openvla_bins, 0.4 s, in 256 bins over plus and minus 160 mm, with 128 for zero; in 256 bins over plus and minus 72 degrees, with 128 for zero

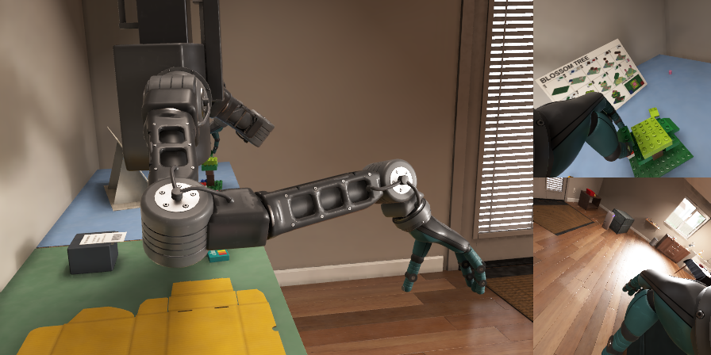R 308 189 916, 3 97 23, 100 -4 4, 96, tips 15 -12 123, 21 106 124, 4 106 125, -13 107 122. L -240 -111 2140, 2 90 44, 100 -3 2, 15, tips 15 -26 124, 16 -67 125, 7 -44 63, -10 -42 56. Base. Camera 1334, -3 -97 -23

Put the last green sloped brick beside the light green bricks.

128 128 128 128 128 128 255 128 128 128 128 128 128 128 128 128 128 128 128 128 138 130 131 127 129 0 128 128 128 128 128 128 128 128 128 128 128 128 128 128 128
